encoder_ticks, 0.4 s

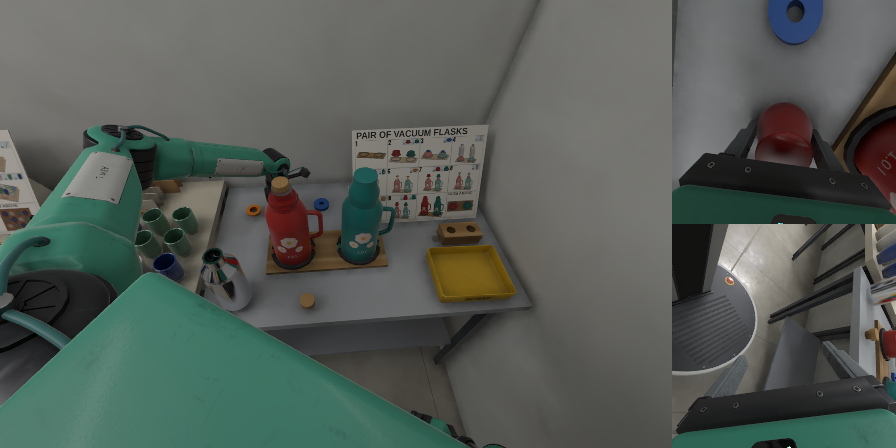R joints -34 8 -11 123 -133 81 -153, 218 -59 -6, -5 73 -68, 32 65 69, 110. L joints 72 53 -106 69 -90 58 -29, 618 488 18, 0 1 -100, -72 -69 0, 74. Torso joints 728. Base. Head 27 50. Camera 121 36 734, 57 29 -77, 45 -89 0
1667,2140,1917,3444,539,2972,308,110,2870,2653,841,2832,1025,2709,1717,74,728,0,0,2048,2355,2617

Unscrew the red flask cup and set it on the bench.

1667,2140,1917,3445,539,2972,309,110,2869,2654,841,2834,1025,2708,1724,95,727,0,0,2048,2354,2616
